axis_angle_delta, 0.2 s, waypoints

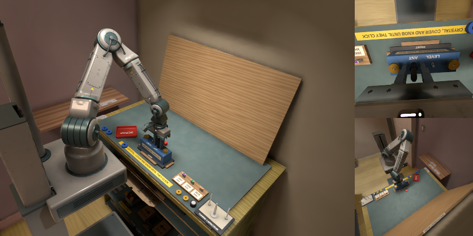R 414 -35 913, 1 1 -100, -6 100 1, 32. Base. Camera -179 -739 1700, 59 58 -56, 73 -68 7

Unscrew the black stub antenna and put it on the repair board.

position: 0.0 0.0 -0.2; rotation: 0.19 -0.96 0.20 0.2
base: 0.0 0.0 0.0
